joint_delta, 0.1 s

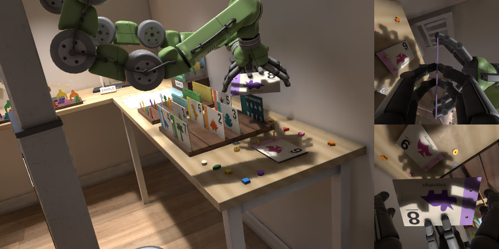R joints 17 -28 79 65 154 130 -12, 501 -238 182, 28 28 -92, -70 71 0, 126, tips 18 -94 133, 18 94 134, -18 94 134, -18 -93 134. L joints -20 39 27 18 104 -111 110, 529 -210 206, -37 -85 -37, -28 -28 92, 0, tips 18 7 146, 18 -6 146, -18 -6 147, -18 7 146. Torso joints 733. Base. Camera -173 -1024 454, 44 83 -34, 85 -51 -16

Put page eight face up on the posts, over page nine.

R503496502503502501495500t500509507i500492506m500493505r500509507 L500499501500500499500500t500487493i500518490m500520490r500482490 B500500500
